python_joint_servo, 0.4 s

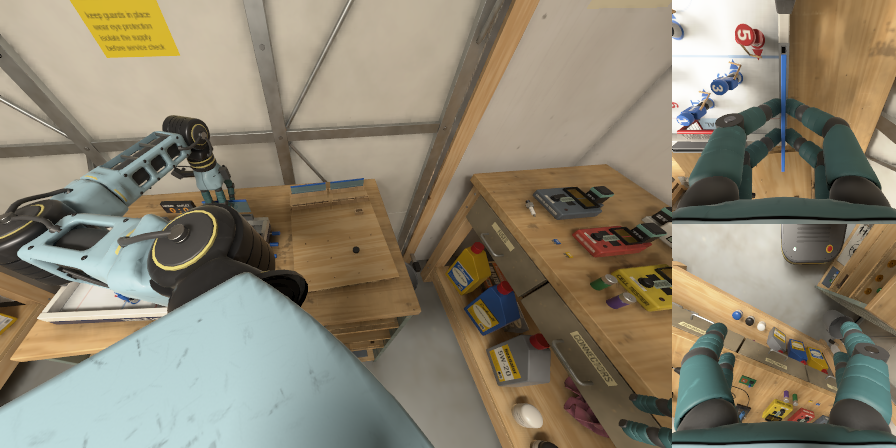R joints -19 134 35 127 -51 73 142, 357 -201 290, 0 0 -100, 0 100 0, 112, tips 19 -66 131, 19 66 131, -19 66 131, -19 -66 131. L joints 103 139 -99 101 -99 91 19, 116 646 131, 1 0 -100, 56 83 1, 0, tips 19 6 130, 19 -7 131, -19 -7 130, -19 6 130. Torso joints 768. Base. Head 53 50. Camera 96 63 604, 38 52 -77, 80 -60 0
right.servo_j([-0.324, 2.337, 0.616, 2.215, -0.884, 1.278, 2.475])
right.gripper.move(0.112)
right.move_thumb(0.019, -0.066, 0.131)
right.move_index(0.019, 0.066, 0.131)
right.move_middle(-0.019, 0.066, 0.131)
right.move_ring(-0.019, -0.066, 0.131)
left.servo_j([1.792, 2.419, -1.730, 1.759, -1.732, 1.580, 0.329])
left.gripper.move(0.000)
left.move_thumb(0.019, 0.006, 0.130)
left.move_index(0.019, -0.007, 0.131)
left.move_middle(-0.019, -0.007, 0.130)
left.move_ring(-0.019, 0.006, 0.130)
torso.move(0.768)
base.move(0.000, 0.000, 0.000)
head.move(0.932, 0.872)

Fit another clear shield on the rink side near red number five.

right.servo_j([-0.325, 2.337, 0.615, 2.216, -0.886, 1.277, 2.475])
left.servo_j([1.789, 2.426, -1.739, 1.754, -1.738, 1.570, 0.319])
left.move_thumb(0.019, -0.018, 0.116)
left.move_index(0.019, 0.030, 0.103)
left.move_middle(-0.019, 0.027, 0.106)
left.move_ring(-0.019, -0.026, 0.106)
head.move(0.929, 0.872)
